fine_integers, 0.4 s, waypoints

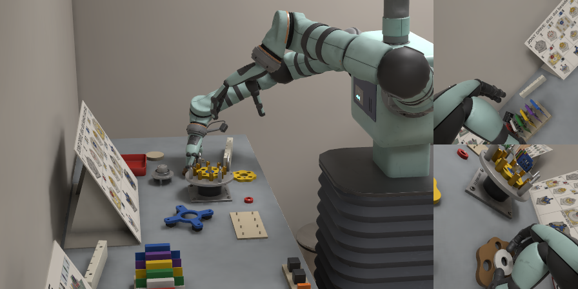R 480 -421 8, 0 0 -100, 45 89 0, 19, tips 14 17 90, 14 60 91, 6 37 59. L 437 239 405, 0 0 -100, -100 0 0, 81, tips 13 10 103, 18 -89 104, 3 -90 105. Base. Camera 646 1688 859, -11 -94 -34, -99 11 0
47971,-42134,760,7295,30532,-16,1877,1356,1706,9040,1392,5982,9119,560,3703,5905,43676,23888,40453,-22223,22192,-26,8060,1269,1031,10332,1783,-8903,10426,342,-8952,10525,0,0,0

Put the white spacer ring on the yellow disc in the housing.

47982,-42173,1143,7295,30531,-24,386,1434,2261,8949,1492,5331,8969,560,3706,5650,43688,23911,40444,-22220,22189,-39,8060,1267,1031,10331,1784,-8903,10426,343,-8952,10525,0,-4,2
